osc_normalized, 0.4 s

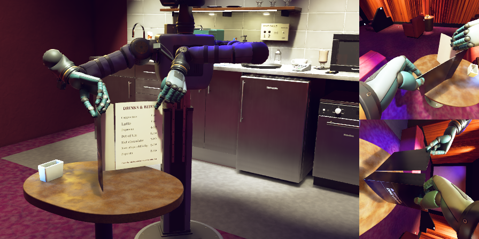R 471 -364 220, 67 11 -73, -12 99 3, 0, tips 15 40 125, 22 53 126, 4 53 125, -12 51 122, -27 49 109. L 383 -165 221, 4 -50 -87, -100 0 -5, 0, tips 17 -39 124, 19 -52 126, 6 -45 62, -10 -43 56, -22 -42 51. Camera 1589 -357 466, -95 21 -23, 21 98 2

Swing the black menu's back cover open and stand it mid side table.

[-0.004, -0.108, -0.111, -0.006, -0.002, -0.109, 1.00, 0.000, 0.000, 0.000, 0.000, 0.000, 0.000, 0.000, 0.000, 0.000, 0.000, 0.000, 0.000, 0.000, 0.000, 0.000, 0.073, -0.073, -0.113, -0.018, -0.008, -0.066, 1.00, 0.000, 0.000, 0.000, 0.000, 0.000, 0.000, 0.000, 0.000, 0.000, 0.000, 0.000, 0.000, 0.000, 0.000, 0.000]
